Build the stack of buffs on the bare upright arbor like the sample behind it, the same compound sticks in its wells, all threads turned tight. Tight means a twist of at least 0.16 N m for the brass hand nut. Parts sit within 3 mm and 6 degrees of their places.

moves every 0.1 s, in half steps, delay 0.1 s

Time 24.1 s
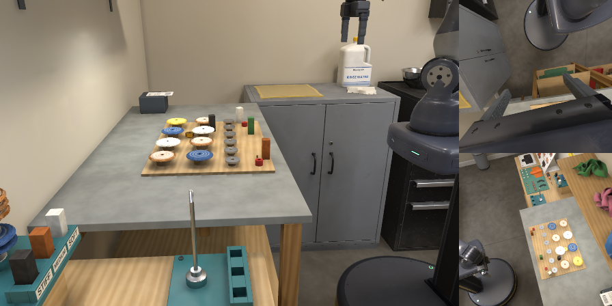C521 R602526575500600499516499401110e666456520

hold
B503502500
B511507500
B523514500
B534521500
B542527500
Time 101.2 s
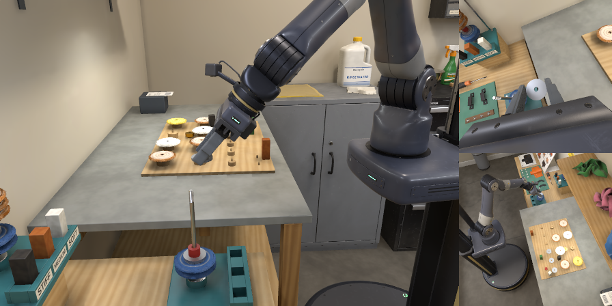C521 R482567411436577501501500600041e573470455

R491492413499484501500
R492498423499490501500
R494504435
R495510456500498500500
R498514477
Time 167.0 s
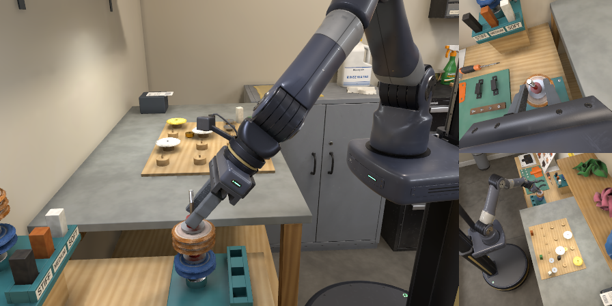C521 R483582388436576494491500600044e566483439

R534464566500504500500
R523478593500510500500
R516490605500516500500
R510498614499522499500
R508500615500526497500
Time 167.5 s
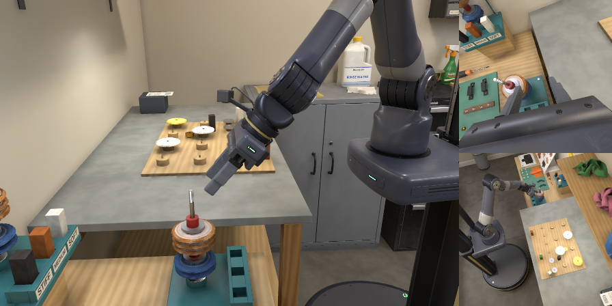C521 R488577412435576501502501600057e572472451

R507502616501526499500
R505502618501526501500
R505502618500526500500
R507502616500526500500
R507504616500526500500
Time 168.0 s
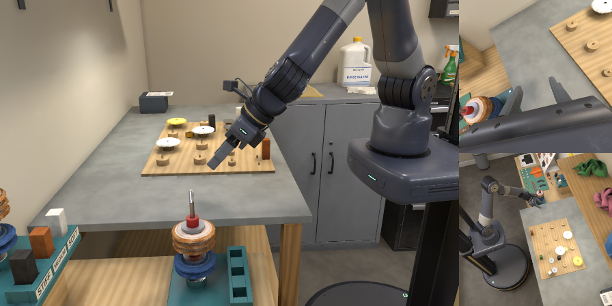C521 R489578443438577516526501597057e573468462

R507504616501526499500
R507502616501526499500
R507502613501524501500
R508502615501524501500
R508502615500526500500
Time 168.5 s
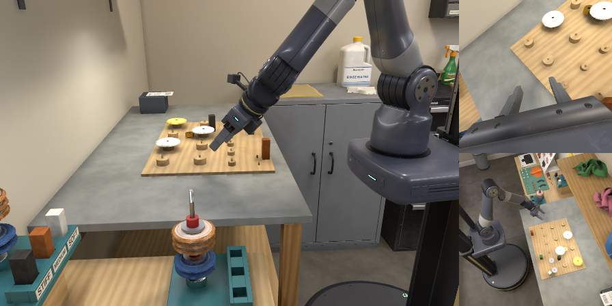C521 R490579474443577530547500588057e572466472

R507502616500526500500
R508504615500526500500
R508502612500526500500
R507502613501526499500
R507502613503524500500
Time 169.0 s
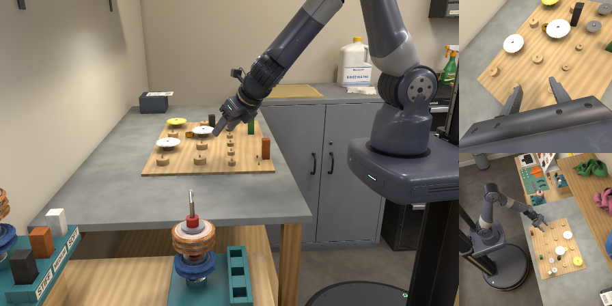C521 R492580505452577543567500574057e570466483

R508502615501526501500
R510502614500526500500
R508502615500526500500
R508502612500524500500
R508504609501524499500
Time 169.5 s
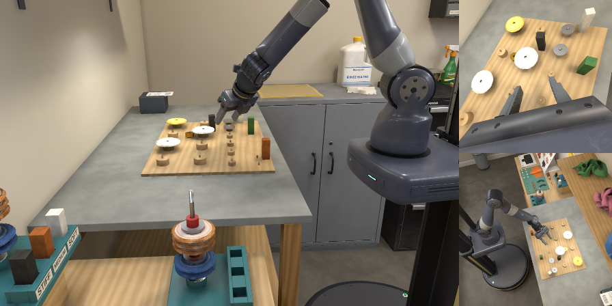C521 R494581536464577552582500557057e566469495

R507504605503522500500
R506506601501520501500
R505510591501514501500
R505514579
R503516554500502500500
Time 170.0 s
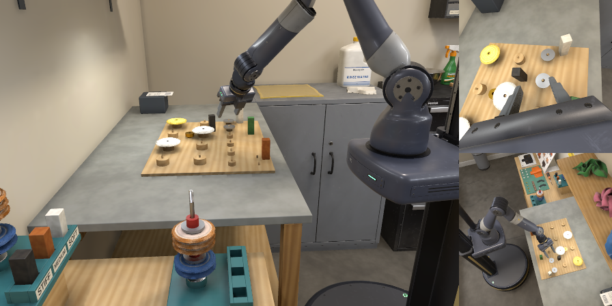C521 R495584562472577558590500544057e562474507

R503516533
R501510513
hold
R501500499
hold
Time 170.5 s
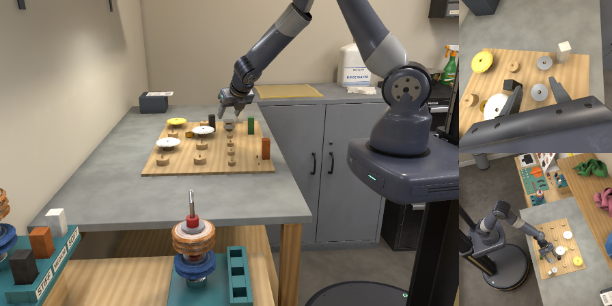C521 R495587566472577558590500544057e561476510

R501502499
R501514499
R501528499
R501534499
R501530499
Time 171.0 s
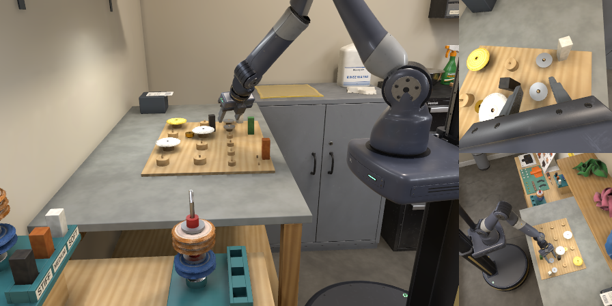C521 R495592566472577558590500544057e558478511

R501526499
R501518499
R501510499
hold
R501498501
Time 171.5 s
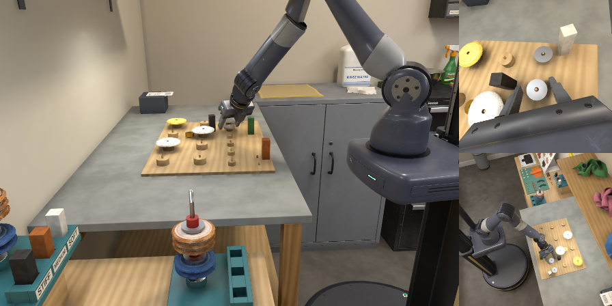C521 R495596566472577558590500544057e555481512

R501498501500500500460
R501498501500500500460
R501498499500500500460
R501498499500500500460
R501498499500500500490
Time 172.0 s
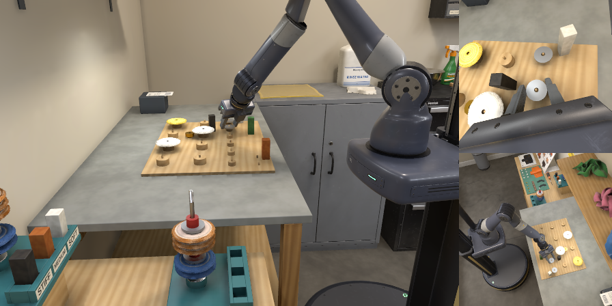C521 R495596566472577558590500544041e555481512

R501498501500500500490
R501498501500500500490
hold
R501500499
hold
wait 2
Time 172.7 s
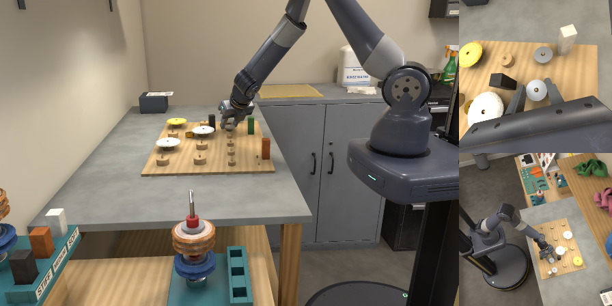C521 R495596566472577558590500544041e555481512

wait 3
R503500497
R502500496
hold
hold
R501484499
R500466497
R501446486
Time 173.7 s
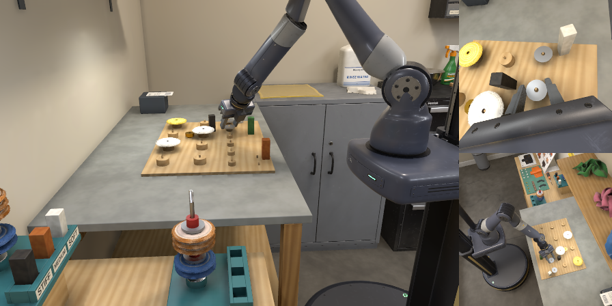C521 R495594566472577558590500544041e557479511

R500438470500498500500
R497442440500492500500
R491454413500484500500
R489464396500480500500
R490474392500478500500
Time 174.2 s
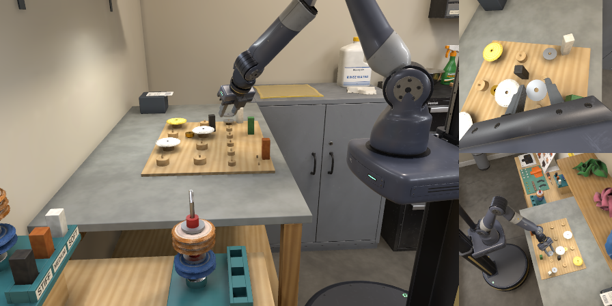C521 R494580551468577555586500551041e566469500

R490480392500476500500
R489486393500476500500
R489488391499476501500
R490490389499476501500
R489490391500476500500
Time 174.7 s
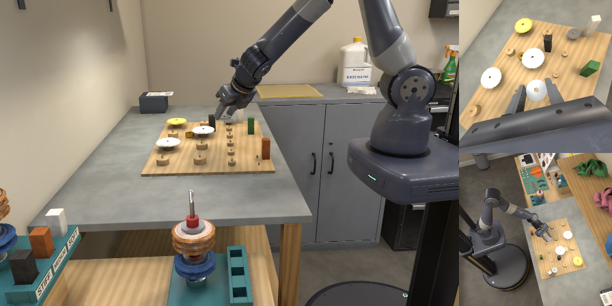C521 R491576521456577547573500568041e571465488

R489490391500474500500
R489490391500474500500
R490488392499476499500
R489488391497476500500
R489488391499476501500
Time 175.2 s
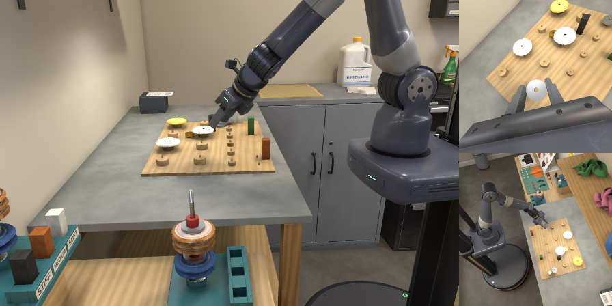C521 R488573494448577537558499582041e574464480

R489490391500476500500
R489490391500476500500
R492490391499476501500
R490488389499476501500
R490488389499476499500
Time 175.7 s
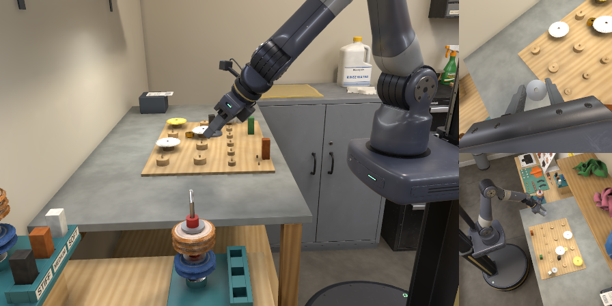C521 R485570461440576523536500593041e575465469

R489488391499476499500
R490488392500476500500
R492488394499476501500
R492488391499474501500
R492488391500474500500
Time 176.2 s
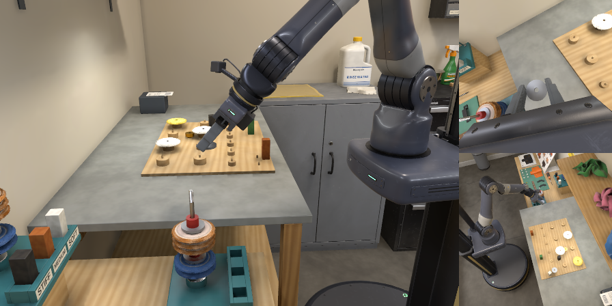C521 R483568430437577509515500599041e574468460

R493488392500476500500
R491490396499478501500
R491492402499482501500
R494494408500484500500
R495498418
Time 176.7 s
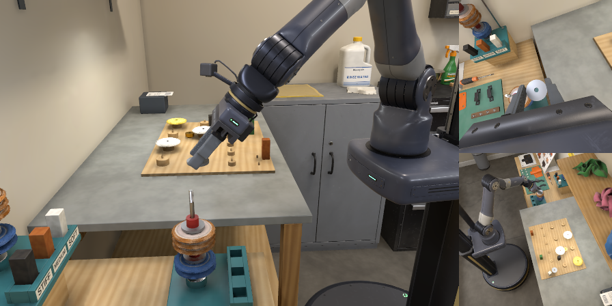C521 R480565402436577497495499600041e571474449

R494504432497496500500
R495512453
R498516474
R500518492
R501516499
